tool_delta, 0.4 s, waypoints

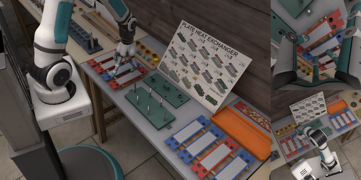R -28 791 962, -1 100 0, -60 -1 80, 68, tips 0 -42 147, 111 -36 131, 25 34 146, -25 34 146, -111 -36 131. Base. Camera 886, 1 71 70, 100 -2 0

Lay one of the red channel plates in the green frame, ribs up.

R496488530501499499500t500501500i502499498m500500500r500500500l498499498 B500500500
